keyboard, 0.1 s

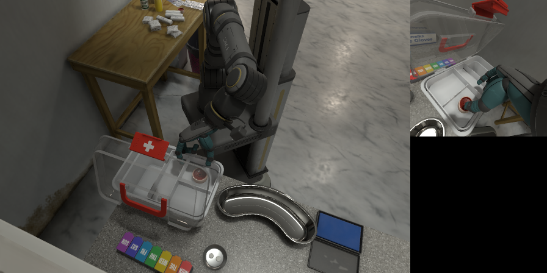R -29 545 331, 1 94 -34, -99 5 11, 32, tips 12 9 104, 13 70 106, 5 37 62. Camera 699, -1 80 59, 100 1 0

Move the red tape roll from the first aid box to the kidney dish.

> d2 f7 s1 i2 q1
